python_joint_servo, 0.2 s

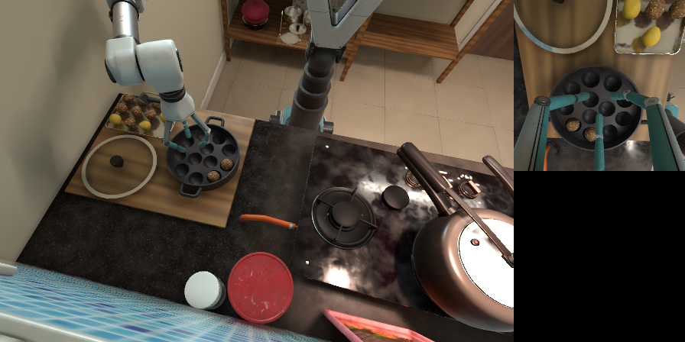R joints 101 75 -95 97 -89 90 56, 498 -401 85, 1 0 -100, -84 55 -1, 46, tips 0 -29 199, 26 15 200, -26 15 199. Torso joints 293. Base. Camera 909 -160 759, -46 -4 -89, -13 99 2
arm.servo_j([1.764, 1.305, -1.655, 1.701, -1.546, 1.574, 0.975])
arm.gripper.move(0.046)
arm.move_thumb(0.000, -0.029, 0.199)
arm.move_index(0.026, 0.015, 0.200)
arm.move_middle(-0.026, 0.015, 0.199)
torso.move(0.293)
base.move(0.000, 0.000, 0.000)

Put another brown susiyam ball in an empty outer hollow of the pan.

arm.servo_j([1.763, 1.481, -1.639, 1.766, -1.559, 1.606, 0.969])
arm.move_index(0.025, 0.014, 0.200)
arm.move_middle(-0.025, 0.015, 0.199)
